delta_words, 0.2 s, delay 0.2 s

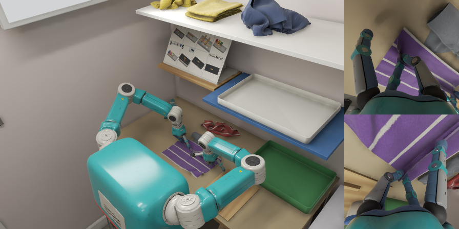R 120 1121 1066, 14 96 24, 67 -27 69, 0, tips 0 -4 124, 83 0 119, 0 8 128, -76 0 122. L -41 1119 1259, 9 99 11, 82 -13 56, 0, tips 0 8 126, 75 0 122, 0 0 125, -75 0 122. Base. Camera 1153, -5 59 80, 100 8 0

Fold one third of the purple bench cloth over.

R right 1 down 1 near 1 tipnear 1 ccw 9 tipright 1t500521486i502500498m500465476r500500500 L left 1 away 2 tipaway 5 cw 13t500476484i500500500m500529479r500500500
